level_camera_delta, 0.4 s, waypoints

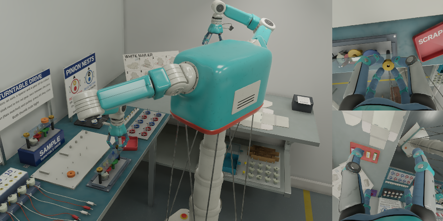R 292 487 1756, -2 100 0, -71 -1 -70, 126, tips 0 -73 123, 72 0 123, 0 72 123, -72 0 123. L -189 841 1228, 0 100 0, -36 0 93, 27, tips 0 20 122, 20 0 122, 0 -20 122, -20 0 122. Base. Camera 925, 2 46 89, 100 -5 0

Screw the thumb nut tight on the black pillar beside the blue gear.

R500500500 L500498500500452501501t500500500i501500500m500500500r500500500 B500500500
